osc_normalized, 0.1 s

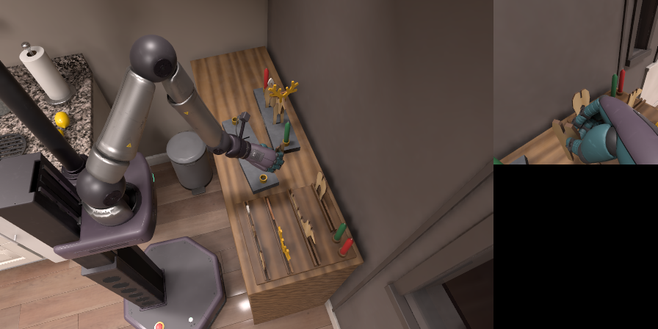R 568 138 208, 53 43 -73, 64 -77 1, 2, tips 15 40 124, 21 57 124, 4 56 123, -12 65 122, -28 67 109. Base. Camera 364 -481 1142, 8 54 -84, 98 -21 -4

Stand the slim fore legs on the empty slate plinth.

[-0.065, 0.105, -0.012, 0.009, -0.006, -0.125, 1.00, 0.000, 0.000, 0.000, 0.000, 0.000, 0.000, 0.000, 0.000, 0.000, 0.000, 0.000, 0.000, 0.000, 0.000, 0.000, 0.000, 0.000, 0.000]
